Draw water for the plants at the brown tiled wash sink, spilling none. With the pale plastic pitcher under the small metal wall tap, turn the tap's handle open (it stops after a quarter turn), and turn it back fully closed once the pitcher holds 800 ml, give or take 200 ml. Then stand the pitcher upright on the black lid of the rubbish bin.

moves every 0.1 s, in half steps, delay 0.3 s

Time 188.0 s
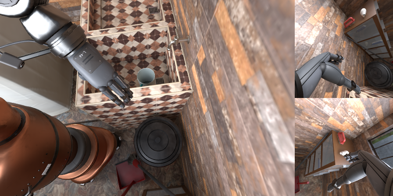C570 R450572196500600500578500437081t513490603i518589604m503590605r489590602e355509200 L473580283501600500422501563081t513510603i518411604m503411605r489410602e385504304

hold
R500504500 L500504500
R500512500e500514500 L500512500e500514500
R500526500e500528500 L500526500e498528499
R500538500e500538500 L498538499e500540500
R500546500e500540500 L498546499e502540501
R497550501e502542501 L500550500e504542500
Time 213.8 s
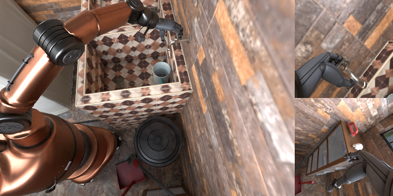C570 R450609196500600500578500437081t513490603i518589604m503590605r489590602e355546199 L523637371534594499406534503059t512497605i518428605m503424606r490424602e436581320

L475462504i500505500
L449462505t500497500i500508499m500503500r500503500
L423478506498502499500i499500500
L417496508t500496500i499494500m500504500r500505500
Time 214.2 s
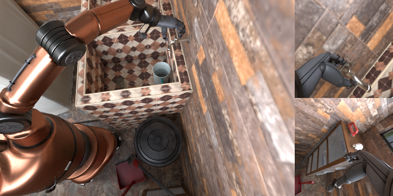C570 R451609196500600500578500437081t513490603i518589604m503590605r489590602e355546199 L523633371534594499406534503055t512496605i518433606m503425606r490424602e435580320

R502500501 L427526507498500499500i500491500e477472500
L445552503498500499500t500496500i500497500m500504500r500504500
L468578500498502499500t501495500i500503500m500501500
L485594498498502499500t500496500i500503500m500504500r500504500
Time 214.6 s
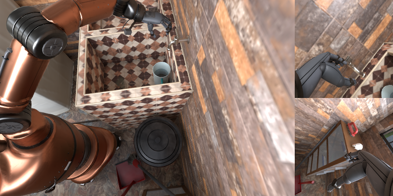C570 R450609196500600500578500437081t513490603i518589604m503590605r489590602e355546199 L507632373535594498406535503050t512493605i518433606m503429606r490429602e428570319

L490604497t500494499i500504499m500503499
L491604495498500499500t501486498i500508499m500507499r500504500
L491604495t500497500i500503500m500502500
L491604495498502499500t501490498i500507499m500505499r500504500
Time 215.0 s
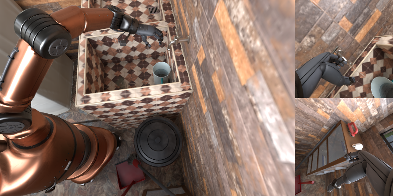C570 R450609196500600500578500437081t513490603i518589604m503590605r489590602e355546199 L502652372536593496407536504042t513488605i518435605m503432606r490433602e431577323

L491604495t500500501i500501500m500501500
L493602496498500499500t500503500i500499500r500503500
L495598497t499504501i500497501m500501501
L494592499m500502500
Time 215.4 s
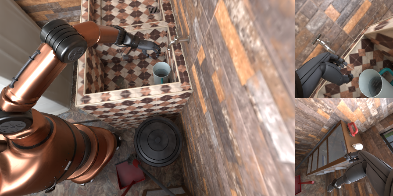C570 R450609196500600500578500437081t513490603i518589604m503590605r489590602e355546199 L500675371536593495407537504026t513478603i518442604m503437605r490437602e436590328

L497570498
L498544499
L499520497
hold
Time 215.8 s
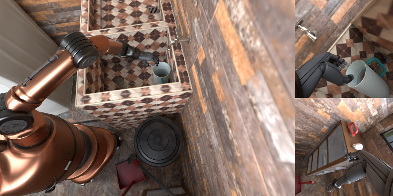C570 R450609196500600500578500437081t513490603i518589604m503590605r489590602e355546199 L499694371537593494407537504031t513482604i518439605m503439605r490438602e438605331

hold
L499508502
L499520502t500499500i500501500
L497536501t500499500
